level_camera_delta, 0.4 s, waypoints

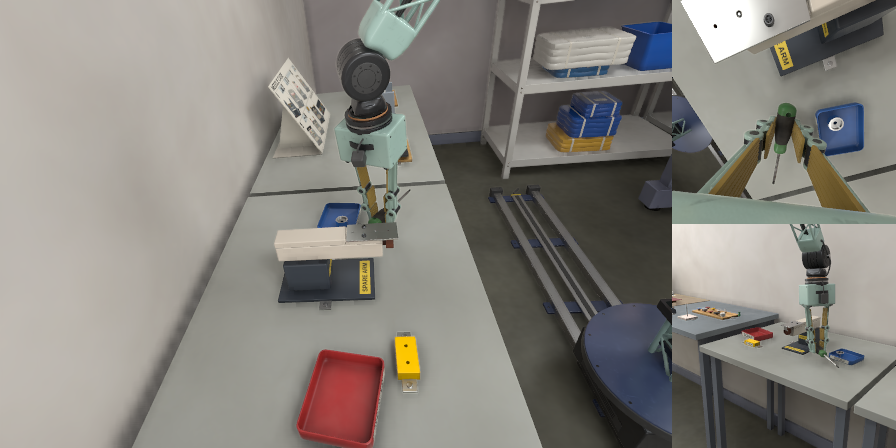R 52 501 721, 7 99 11, -85 0 53, 32. Camera 570, -7 58 81, 99 11 0

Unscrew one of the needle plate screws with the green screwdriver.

R491418476470497499468
